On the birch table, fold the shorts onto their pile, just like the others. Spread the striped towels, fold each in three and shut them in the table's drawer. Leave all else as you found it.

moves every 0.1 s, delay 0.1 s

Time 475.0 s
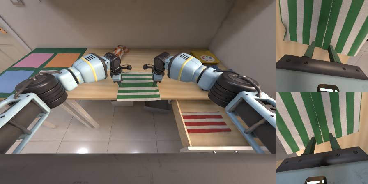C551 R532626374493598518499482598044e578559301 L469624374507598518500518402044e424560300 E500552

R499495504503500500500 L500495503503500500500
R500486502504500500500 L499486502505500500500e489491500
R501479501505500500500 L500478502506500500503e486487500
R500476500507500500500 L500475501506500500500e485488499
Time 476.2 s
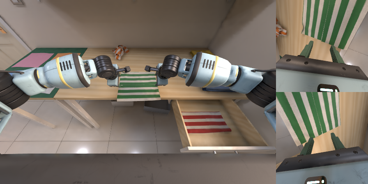C551 R532606359493585553500447585061e602550295 L470604357507585553501553415062e400552293 E500552

R501502471511500500504 L501501470511500500503
R501505472511500500500 L500505472511500501500
R500509472511500500503 L500509472511500501503
R500513472511500500500 L500512473511500500500
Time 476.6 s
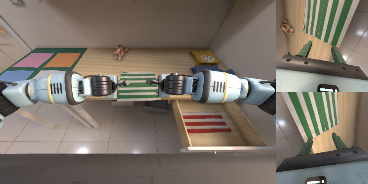C551 R533608344493573568500432573068e611556289 L470606342506573568500569427068e393558287 E500552

R500516473511500500500e504517493 L500515473511500500500
R500515477510500500500 L500514477510500500500
R499512483507500500500 L500512484507500499500
R499507491504500500500 L500507492
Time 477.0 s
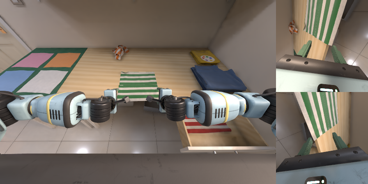C551 R533614333493562578500422562068e612563286 L470612332507562578501578438068e391566284 E500552

L500502497501500500503
hold
hold
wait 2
R501505498502500500504 L500505497503500500500e501501500
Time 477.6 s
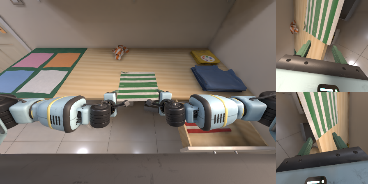C551 R532614333493561579500421561068e612564286 L470612331507561579501579438071e391566284 E500552

R501510495505500500508 L500510494506500500506e502507498
R501515494508500500500 L501515493508500500500
R500517494511500500504 L500518493510500501509
R500517496511500500500 L500517496511500500500
